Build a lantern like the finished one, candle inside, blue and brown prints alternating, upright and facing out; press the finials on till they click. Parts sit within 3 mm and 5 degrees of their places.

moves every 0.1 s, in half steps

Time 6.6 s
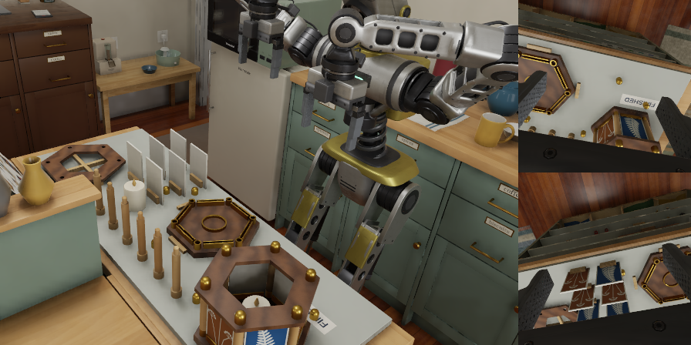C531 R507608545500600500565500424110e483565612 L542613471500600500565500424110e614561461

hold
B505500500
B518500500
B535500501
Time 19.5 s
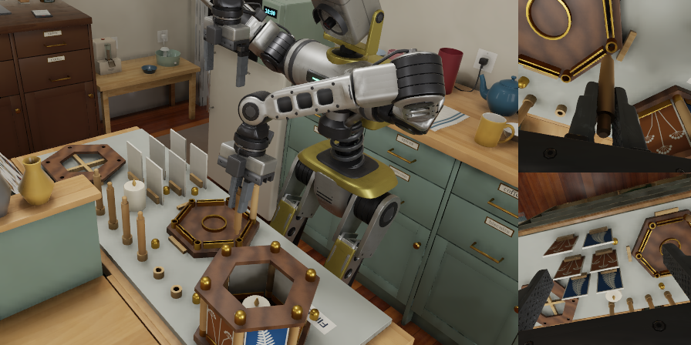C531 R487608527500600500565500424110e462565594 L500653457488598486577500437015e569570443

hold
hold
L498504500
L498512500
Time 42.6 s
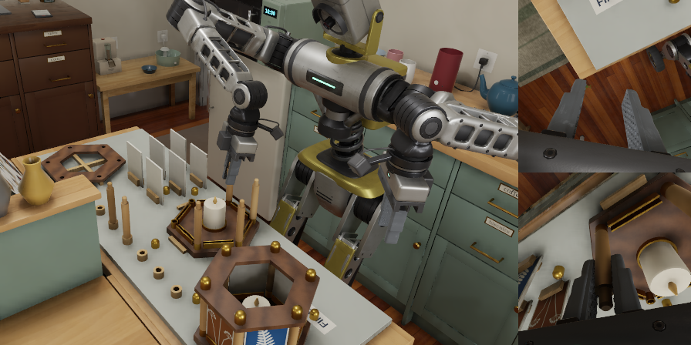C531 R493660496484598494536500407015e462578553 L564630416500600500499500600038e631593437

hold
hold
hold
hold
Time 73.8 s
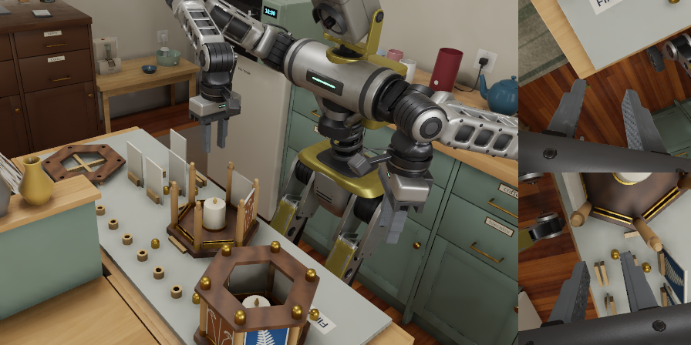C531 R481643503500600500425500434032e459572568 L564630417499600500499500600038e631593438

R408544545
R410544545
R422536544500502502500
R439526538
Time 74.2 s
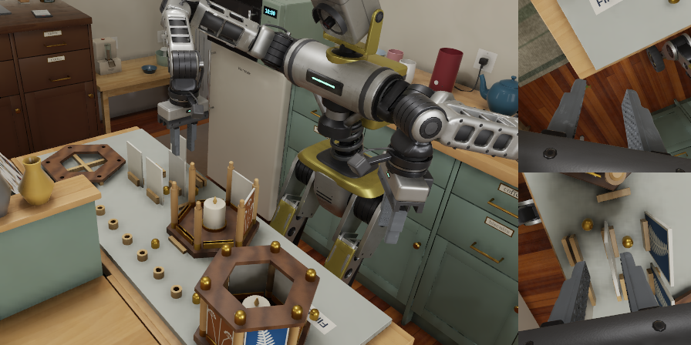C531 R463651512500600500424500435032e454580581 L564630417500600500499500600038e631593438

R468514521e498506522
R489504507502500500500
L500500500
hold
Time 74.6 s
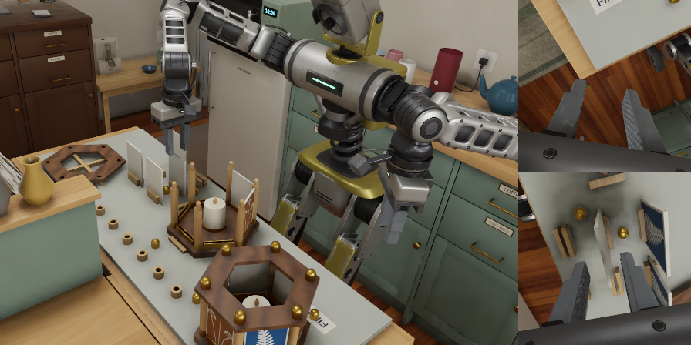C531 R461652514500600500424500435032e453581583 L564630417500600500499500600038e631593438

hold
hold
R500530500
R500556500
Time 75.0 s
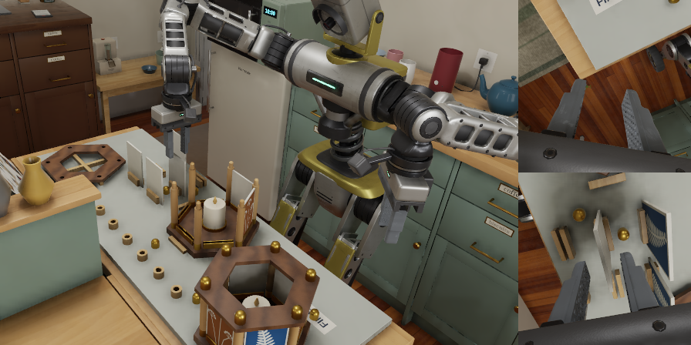C531 R461656514500600501424500435032e453581583 L564630417499600500499500600038e631593437

R500558500
R500540500
R500522500
hold
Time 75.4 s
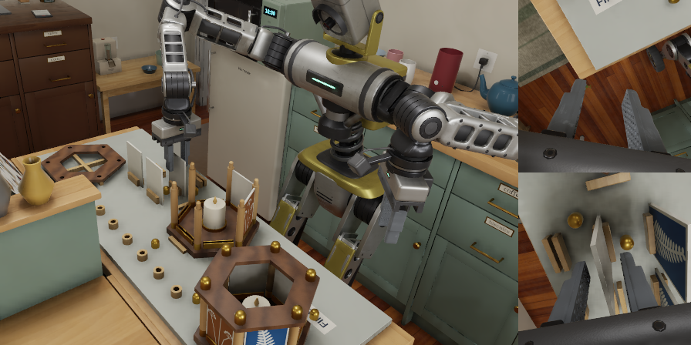C531 R461664514500600501424500435032e452586581 L564630417500600500499500600038e631593437

hold
R500498500498502500468
hold
R500500500500500500500
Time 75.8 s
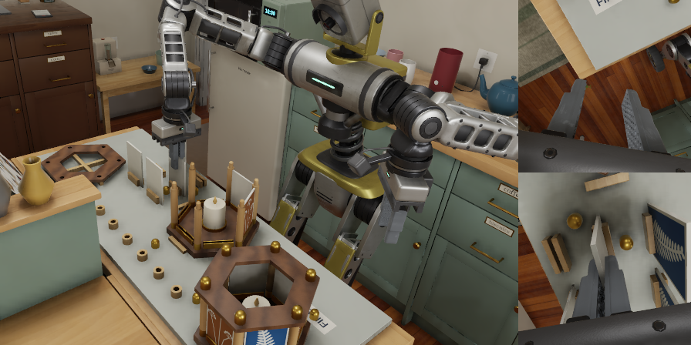C531 R461664514500600500424500435003e452586582 L564630417500600500499500600038e631593437

hold
hold
hold
R500476500
R502452500500496500500
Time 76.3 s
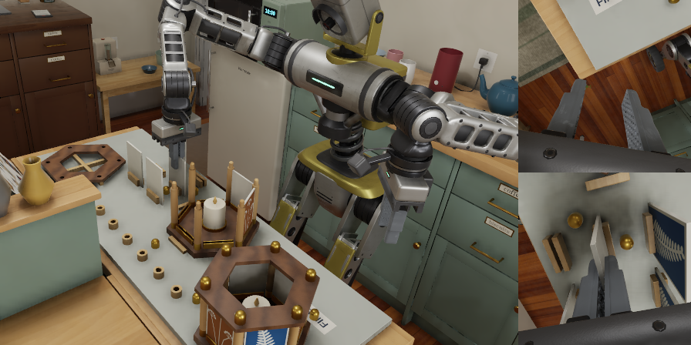C531 R461662514500600500424500435003e452585582 L564630417500600500499500600038e631593437

R509450493500476500500
R521466484500454500500e507482487
R534484475500442500500
R545496467500438500500
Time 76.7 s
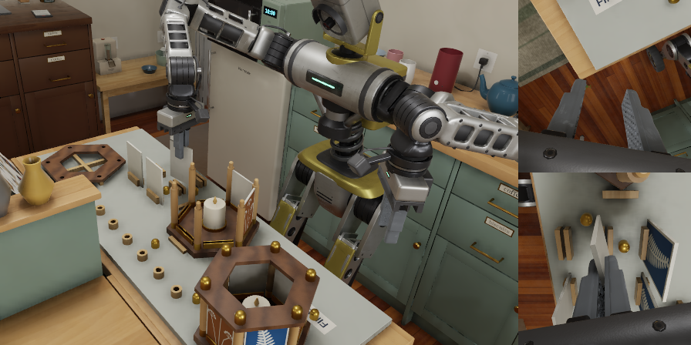C531 R465654511500600500445500417003e453582580 L564630417500600500499500600038e631593437

R551502465500438500500
R551500463500438500500
R551500463500438500500
R549502465500440500500e509500453
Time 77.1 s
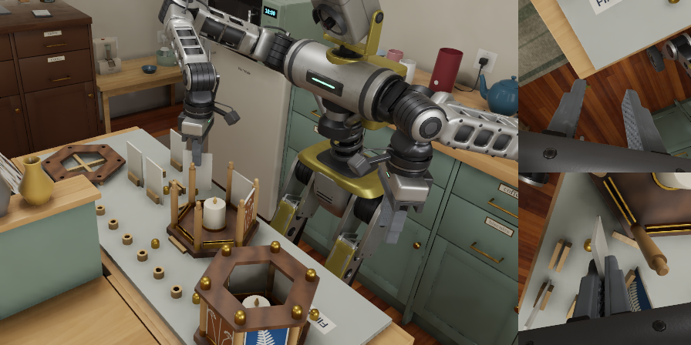C531 R476654503500600500488500401003e454582570 L564630417500600500499500600038e631593437

R543502470500448500500e510498459
R534500477500460498500
R519500486500478498500
R506500495500492500500
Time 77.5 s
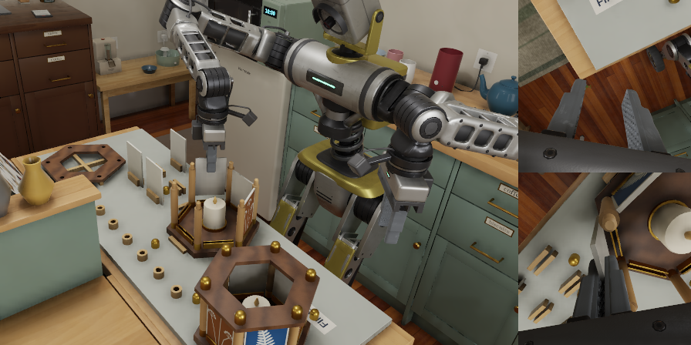C531 R483654498500600500518500402003e456583563 L564630417500600500499500600038e631593437

hold
hold
R499504494
R501508488
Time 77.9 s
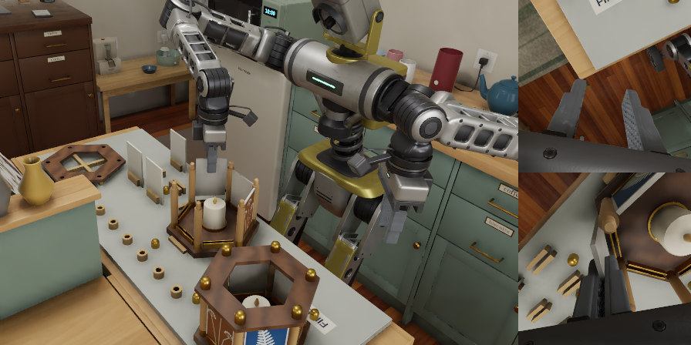C531 R483655498500600500518500402003e456583562 L564630417500600500499500600038e631593437

R502508484
R503504486
R501502490
R500504496
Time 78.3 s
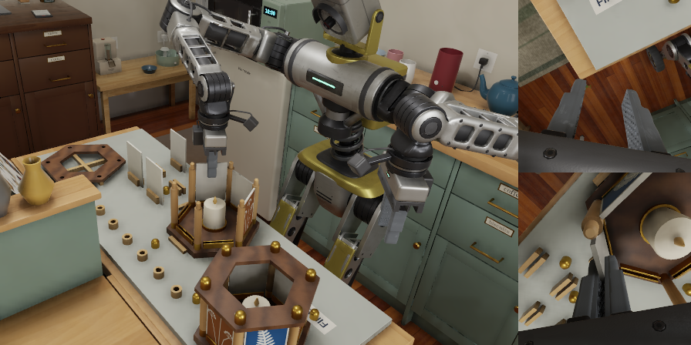C531 R483656495500600500518500402003e457584559 L564630417500600500499500600038e631593437

R500510500
R500514500
R500516500
R500514500
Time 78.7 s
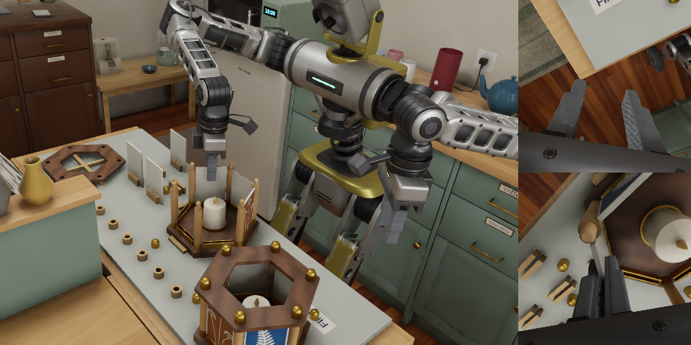C531 R483658495500600500518500402003e457585559 L564630417500600500499500600038e631593437

hold
hold
R500500500
hold
R500500500500500500529
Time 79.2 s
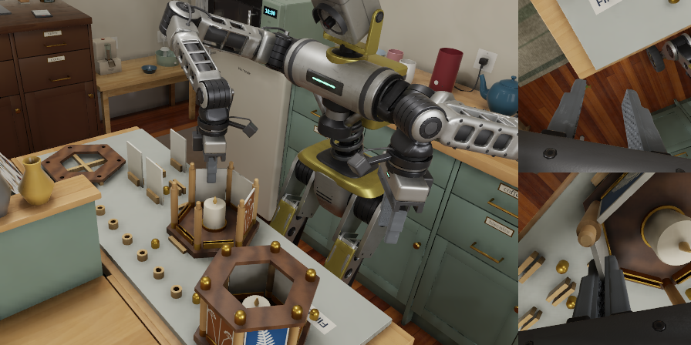C531 R483659495500600500518500402003e456585559 L564630417500600500499500600038e631593437

hold
hold
hold
hold
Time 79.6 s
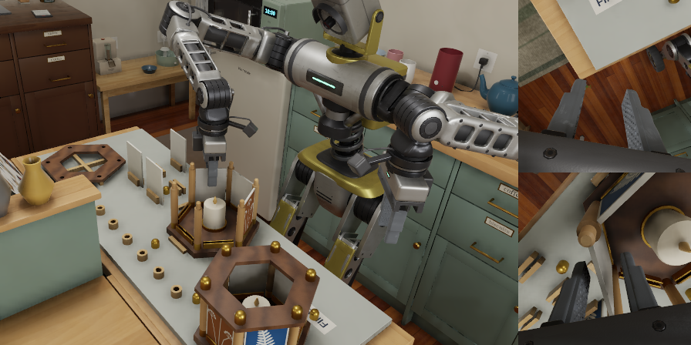C531 R483659495500600500518500402032e456585559 L564630417500600500499500600038e631593437

hold
hold
hold
hold
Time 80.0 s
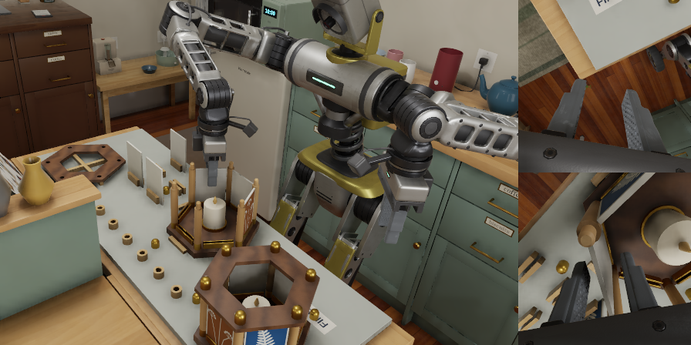C531 R483659495500600500518500402032e456585559 L564630417500600500499500600038e631593437

R498472498500510500500
R494442499500524500500
R485420510500540500500
R477420528500550500500e504454546
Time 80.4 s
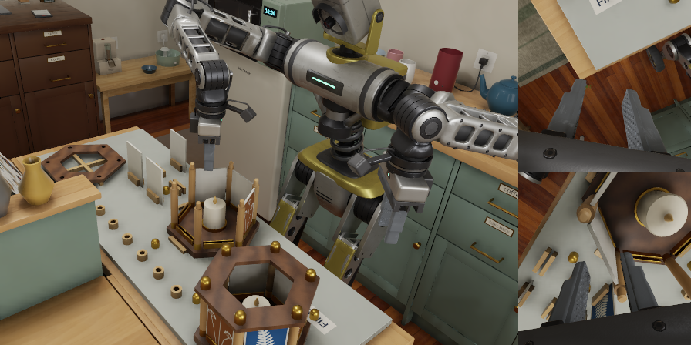C531 R481647496500600500497500400032e457581561 L564630417500600500499500600038e631593437

R465446556500554500500e497464571
R458482581500552500500e487486590
R455506591500546500500e483504598
R455518591500542500500e487512598
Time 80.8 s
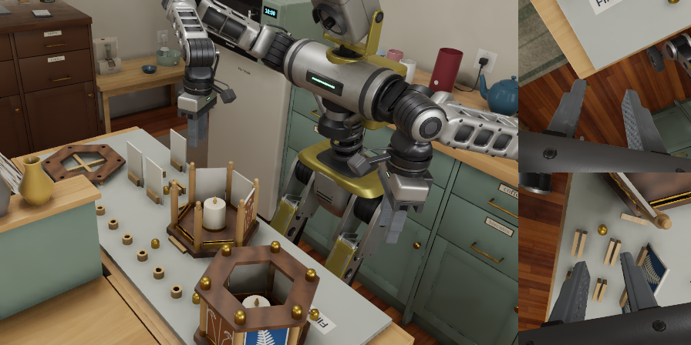C531 R472643512500600499462499408032e455577579 L564630417500600500499500600038e631593437

R455524591502540500500e491520597
R455524591502540500500e497524597
R457526591500540500500e503530596
R458526588500540500500
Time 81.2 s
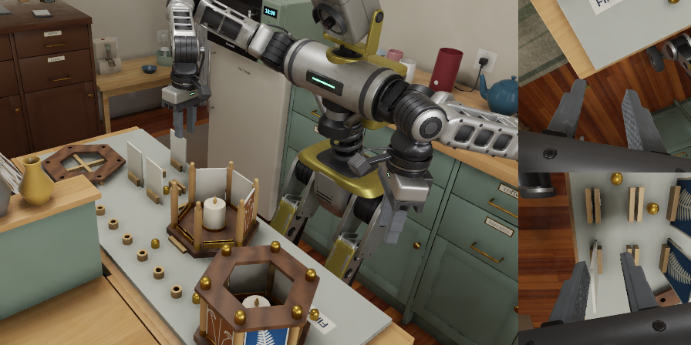C531 R463649532500600499436500423032e454582600 L564630417499600500499500600038e631593438

R465524578502534500500
R472520561502526500500
R483512534502516502500
hold
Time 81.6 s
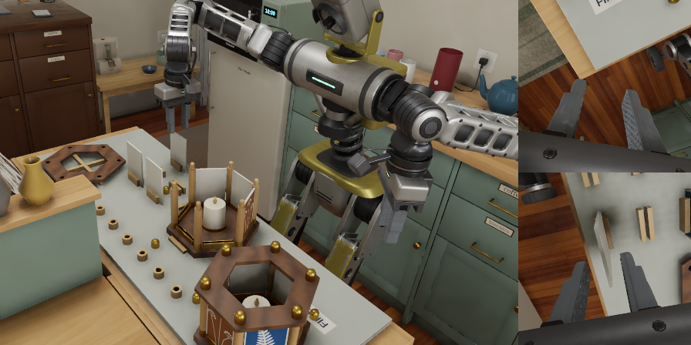C531 R457652542500600500424500435032e456588614 L564630417500600500499500600038e631593437

R500500500500500500500
hold
hold
R500528500
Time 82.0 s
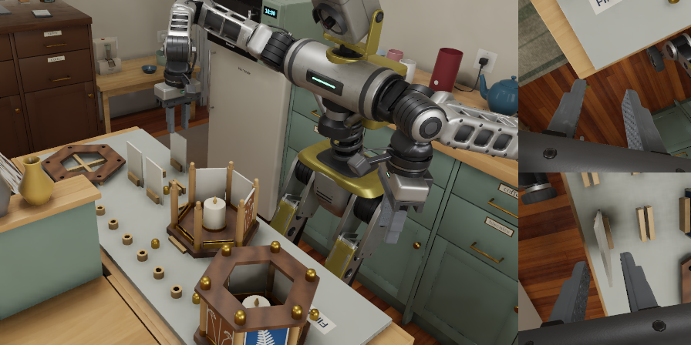C531 R457653542500600500424500435032e457589614 L564630417500600500499500600038e631593437

R500556500
R500558500e491526495
R500540500e494522497
R500520500
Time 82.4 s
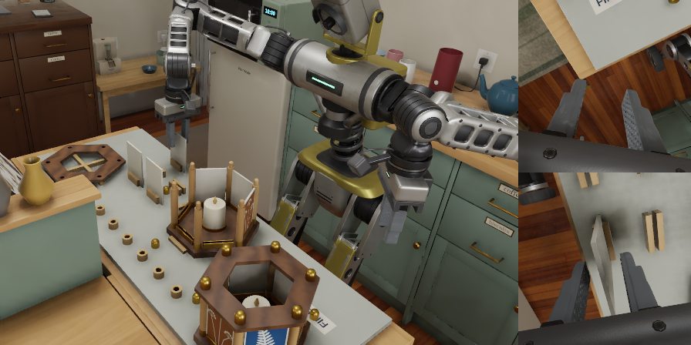C531 R458663542500600500424500435032e455593613 L564630417500600500499500600038e631593437

hold
hold
R500500500500500500468
hold
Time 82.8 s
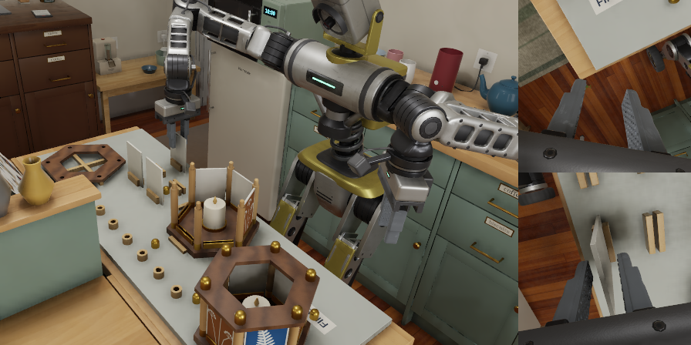C531 R458664542500600500424500435011e455593613 L564630417500600500499500600038e631593437

hold
hold
hold
hold
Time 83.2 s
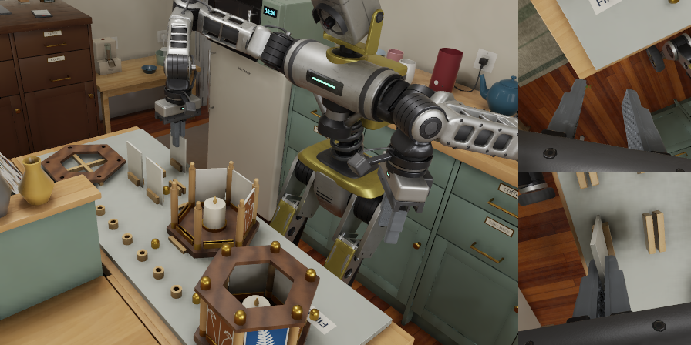C531 R458664542500600500424500435003e455593613 L564630417500600500499500600038e631593438

R500476500
R500448498500504500500
R499432486500526500500
R497430470500550500500
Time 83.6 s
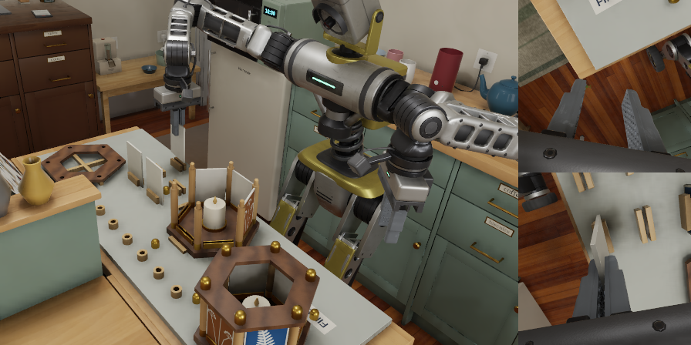C531 R457653540500600500416500445003e455591613 L564630417500600500499500600038e631593437

R497438450500562500500
R498450434500566500500e493452432
R498458420500568500500e496450418
R496460414500568500500e500456414
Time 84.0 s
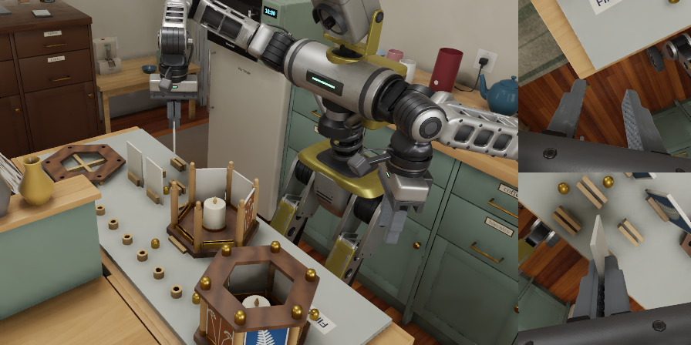C531 R457642526500600500400500491003e454581600 L564630417500600500499500600038e631593437

R495462412500568500500e504462413
R495462412498568500500
R497460410498568500500
R497460410500566500500
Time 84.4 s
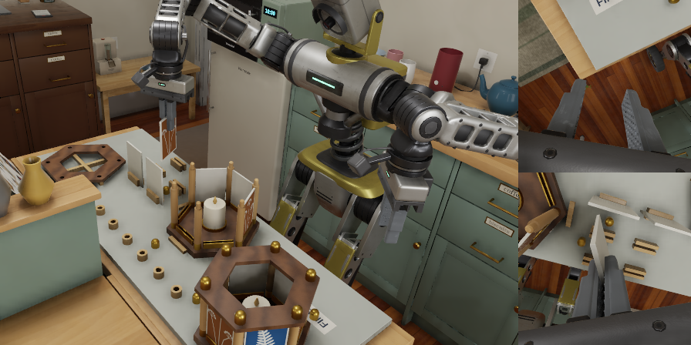C531 R456633507501600500408500540003e456574581 L564630417500600500499500600038e631593437

R497462412500566502500
R496462414500568502500
R495460412498568500500
R495462412498568500500
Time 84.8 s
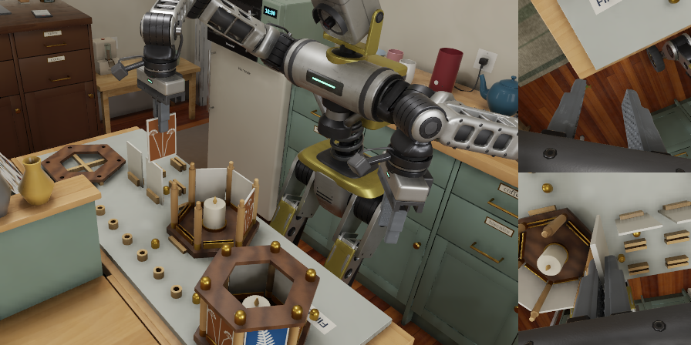C531 R456625488500600500438500579003e462570562 L564630417500600500499500600038e631593437

R498466414500568500500
R500476420500568500500
R503494429500566502500
R508512441498566502500
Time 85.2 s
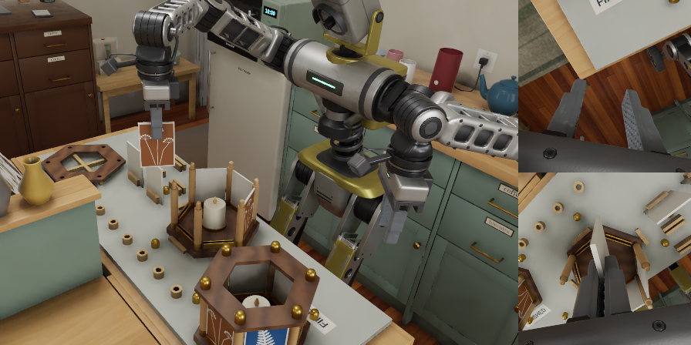C531 R456622472500600501483499599003e472573543 L564630417500600500499500600038e631593437

R518536454498568500500
R523556464500568500500
R530572473500568500500e512516477
R534584479500568500500
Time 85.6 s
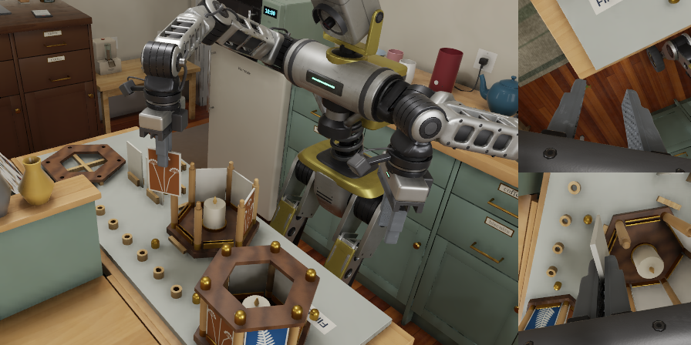C531 R462635465500600500533500595003e476577535 L564630417500600500499500600038e631593437

R534586481500568500500
R532586481500566500500
R528576483500558500500e501532486
R523560488498546500500e497528488
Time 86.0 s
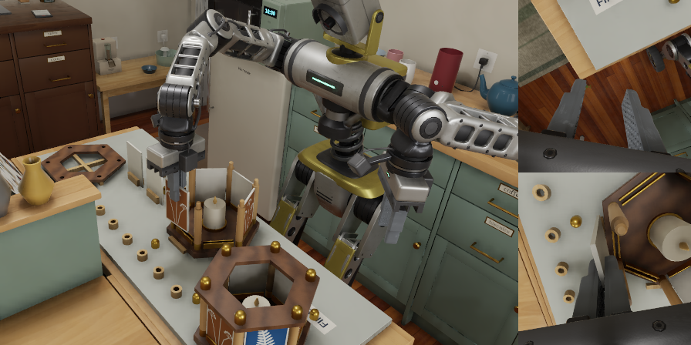C531 R468652461500600500570500571003e477583531 L564630417500600500499500600038e631593437

R513534493498526500500
R506510497500510500500
hold
hold
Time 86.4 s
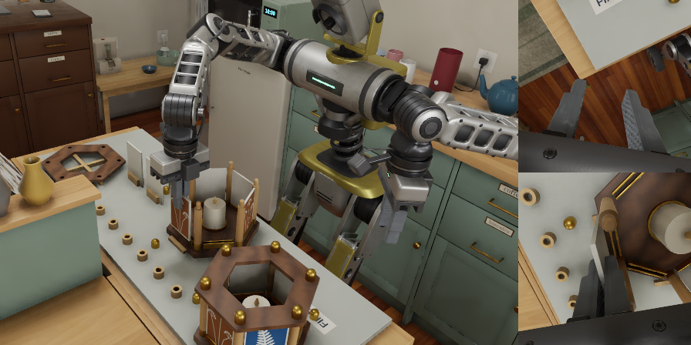C531 R470654460500600500576500565003e477585531 L564630417500600500499500600038e631593437

R505504508
R509508511
R511506513
R511502509
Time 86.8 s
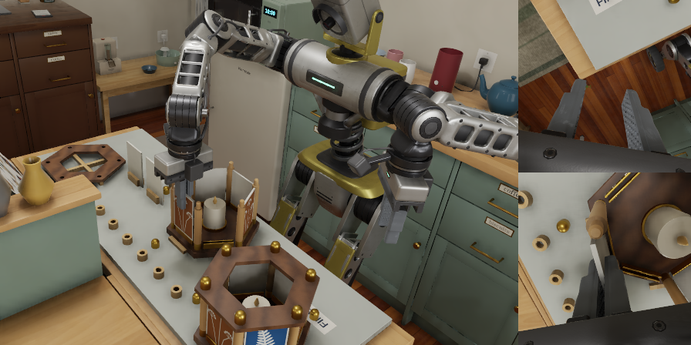C531 R472656462500600500576500565003e476584532 L564630417500600500499500600038e631593437

R507502507
R502506504
R500510500
R500514500
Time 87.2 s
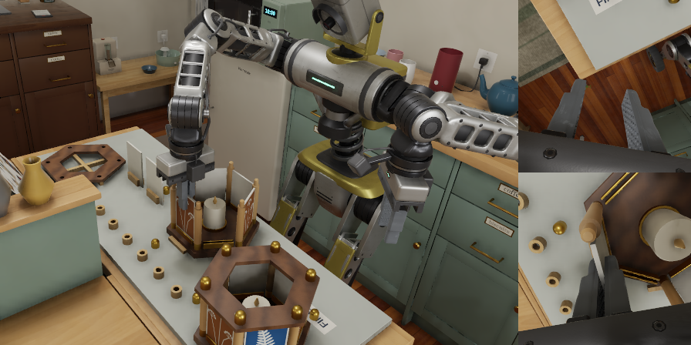C531 R472657463500600500576500565003e476583533 L564630417500600500499500600038e631593437

R500516500
R500514500
R500508500
hold
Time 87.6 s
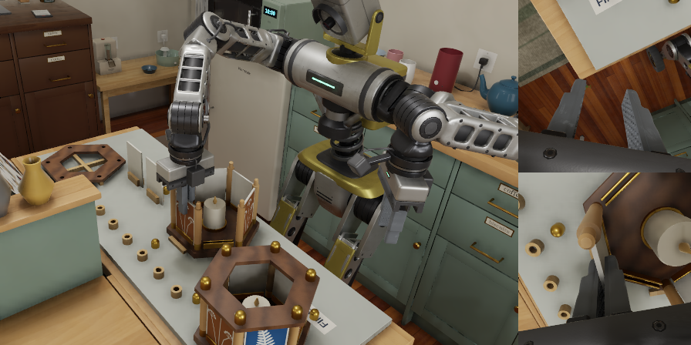C531 R472659463500600500576500565003e476585532 L564630417500600500499500600038e631593437

hold
hold
hold
hold
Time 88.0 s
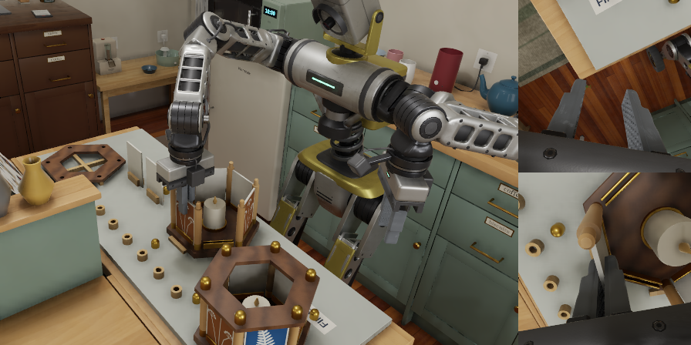C531 R472659463500600500576500565003e476585532 L564630417500600500499500600038e631593437

R500500500500498500529
hold
R500500500500500500500
hold
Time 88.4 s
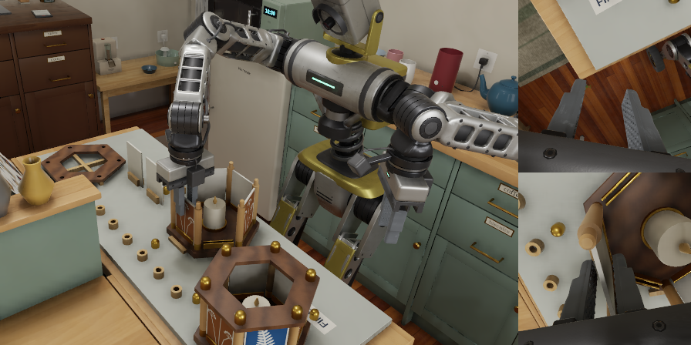C531 R472659463500600500575500566031e475585532 L564630417500600500499500600038e631593437

hold
hold
hold
hold
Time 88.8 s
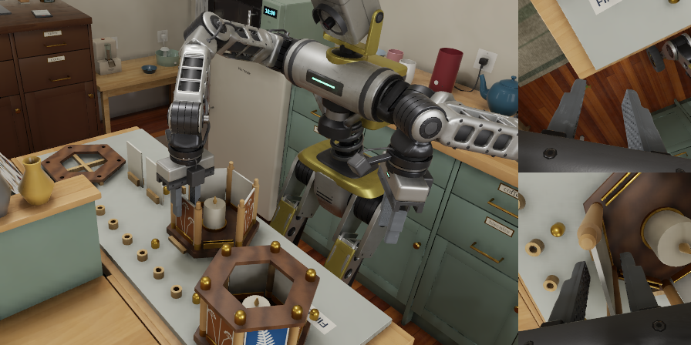C531 R472659463500600500575500566032e476585532 L564630417500600500499500600038e631593437

hold
hold
R494472505
R487440513
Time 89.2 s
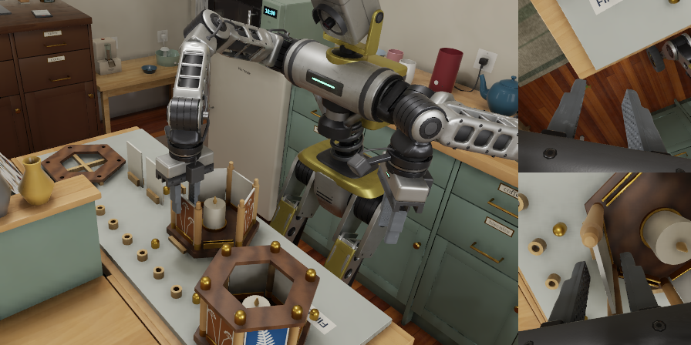C531 R471656463500600500575500566032e475584533 L564630416500600500499500600038e631593437

R476418526
R470420539
R460444560
R454478581
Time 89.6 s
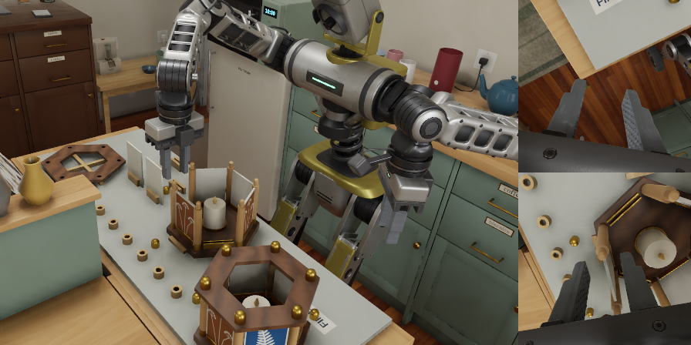C531 R464642474500600500575500566032e472574542 L564630417499600500499500600038e631593437

R450510589
R454530589
R456538589e456510581
R456536587e456520581
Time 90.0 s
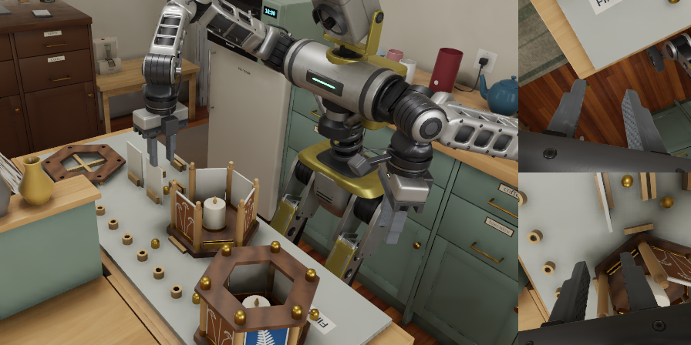C531 R454648493500600499575500566032e462572560 L564630417499600500499500600038e631593437

R459534576502502500500e461530572
R466526560e471526557
R481516532
hold
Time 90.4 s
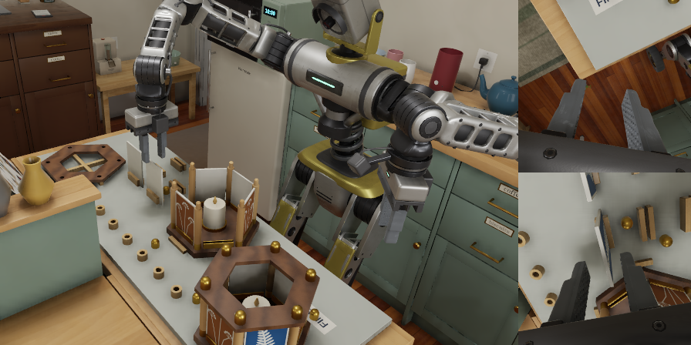C531 R448652503500600500576500565032e456577572 L564630417500600500499500600038e631593437

R500500500
hold
R500504500
R500528500
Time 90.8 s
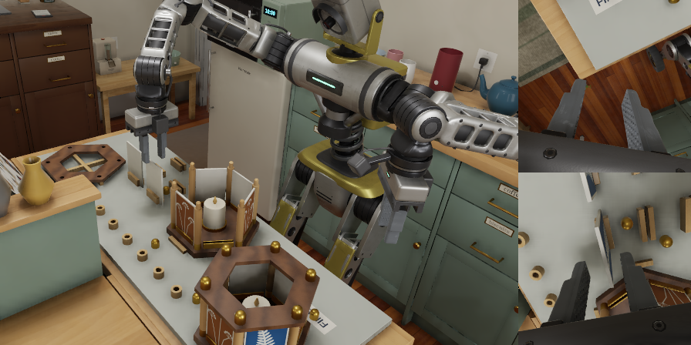C531 R448653503500600500576500565032e456577572 L564630417500600500499500600038e631593437

R500554500
R500556500
R500540500
R500520500
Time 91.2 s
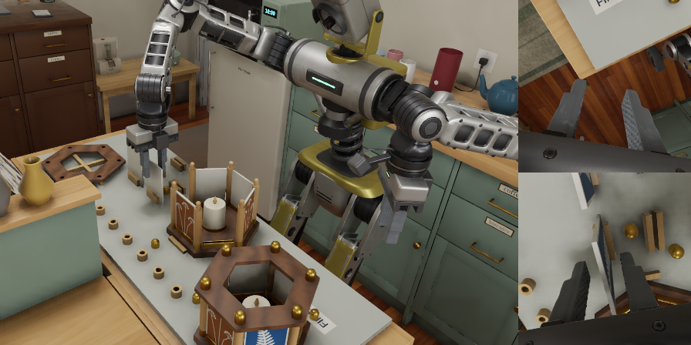C531 R448663503500600501576500565032e454582570 L564630417500600500499500600038e631593437

hold
hold
R500500500498500500468
hold
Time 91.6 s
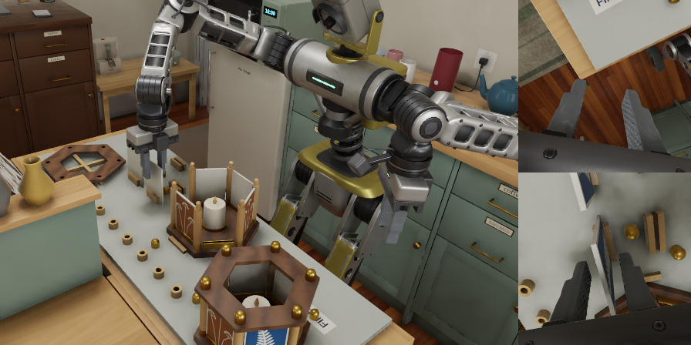C531 R448664503500600500576500565014e454582570 L564630417500600500499500600038e631593437

hold
hold
hold
hold
R500474500
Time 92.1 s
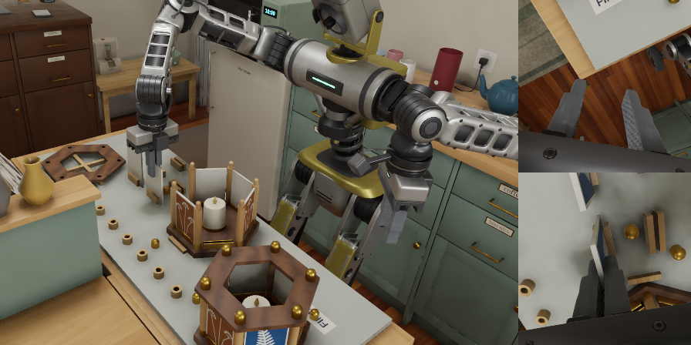C531 R448663503500600500576500565003e454582570 L564630417500600500499500600038e631593437

R500452500500496500500
R502454498500472500500
R503472494500446500500
R505488491502432500500
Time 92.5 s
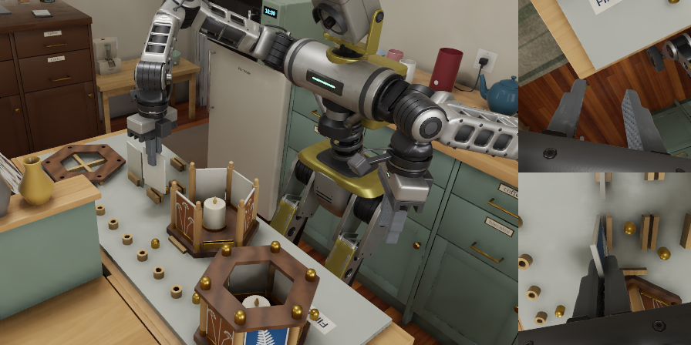C531 R449655502500600500556500583003e455580572 L564630417500600500499500600038e631593437

R509492489500428502500
R513496485500428502500
R515498485500428500500
R514500483500428500500
